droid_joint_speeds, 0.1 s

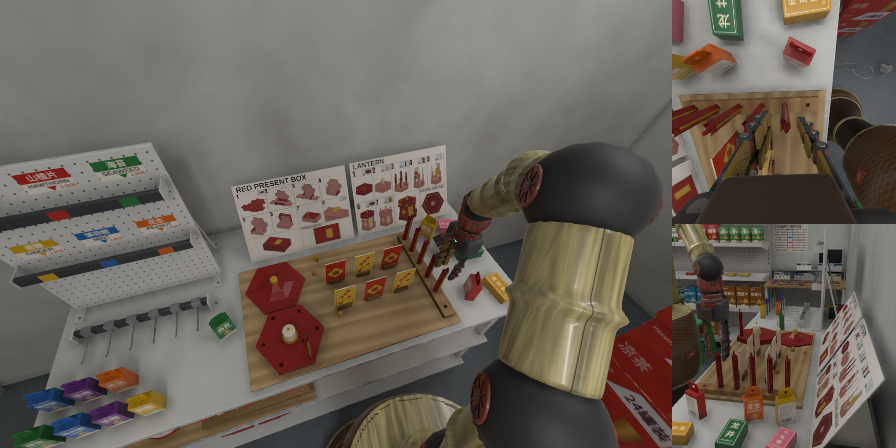R joints 25 13 30 97 0 40 53, 515 -223 170, -1 1 -100, -98 -20 0, 42. Torso joints 256. Camera 56 179 945, 66 -7 -75, -11 -99 0

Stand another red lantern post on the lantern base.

[0.00, 0.14, 0.10, -0.04, 0.00, -0.20, 0.00, 0.68, 0.000]
